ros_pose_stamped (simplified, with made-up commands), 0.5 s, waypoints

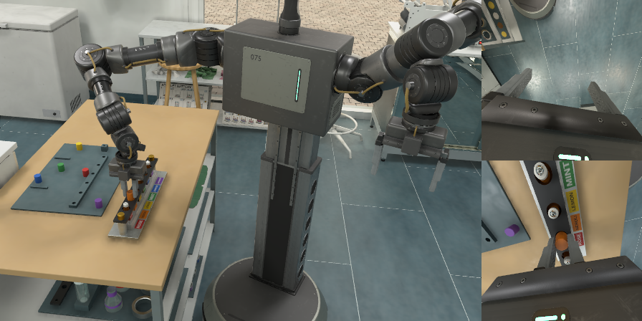R 382 -378 101, 0 0 -100, -35 94 0, 23. L 436 436 480, 0 0 -100, 0 100 0, 110. Base. Camera 1307 474 990, -77 -37 -52, -46 89 4
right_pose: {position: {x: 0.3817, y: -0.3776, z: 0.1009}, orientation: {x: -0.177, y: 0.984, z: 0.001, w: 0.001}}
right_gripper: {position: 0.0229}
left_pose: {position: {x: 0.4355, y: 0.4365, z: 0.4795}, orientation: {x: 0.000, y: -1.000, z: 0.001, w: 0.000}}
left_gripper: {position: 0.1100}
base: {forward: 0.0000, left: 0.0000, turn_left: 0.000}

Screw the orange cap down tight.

right_pose: {position: {x: 0.3826, y: -0.3781, z: 0.1009}, orientation: {x: 0.032, y: 0.999, z: 0.000, w: 0.003}}
right_gripper: {position: 0.0140}
left_pose: {position: {x: 0.4359, y: 0.4364, z: 0.4796}, orientation: {x: 0.000, y: -1.000, z: 0.001, w: 0.000}}
base: {forward: 0.0000, left: -0.0001, turn_left: 0.000}
